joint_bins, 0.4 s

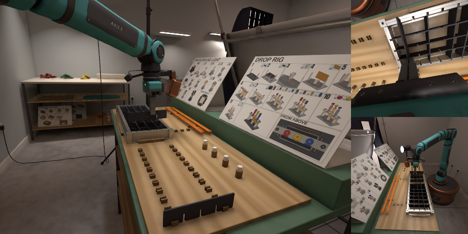R joints -28 3 101 -2 74 39, 619 291 114, 4 -1 -100, 17 98 -1, 2. Camera 314 -360 299, 52 81 -27, 85 -53 5

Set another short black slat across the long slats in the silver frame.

110 145 111 127 128 146 0
